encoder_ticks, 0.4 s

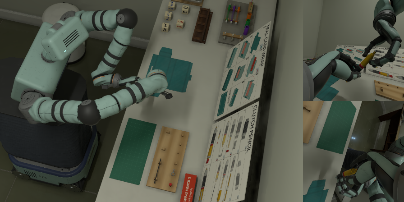R joints 139 44 -104 72 -71 120 -49, 537 -31 159, -7 60 -79, -66 -62 -42, 30, tips 13 18 104, 17 60 105, 3 60 105. L joints 141 30 -120 134 83 -144 -106, 528 5 120, 80 -47 -37, -60 -63 -49, 10, tips 13 -27 105, 18 -50 105, 3 -49 105. Torso joints 93. Base. Camera 791 -1051 1777, -11 52 -84, 97 24 2
3624,2547,860,2871,1238,3415,1491,30,13,18,104,17,60,105,3,60,105,3651,2385,685,3572,2989,415,840,10,13,-27,105,18,-50,105,3,-49,105,93,0,0,2048

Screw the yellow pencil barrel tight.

3675,2643,911,3131,1046,3148,1304,30,12,18,104,17,60,105,3,60,105,3650,2385,685,3571,2988,416,839,0,15,-48,97,17,-38,100,4,-40,100,93,0,0,2048
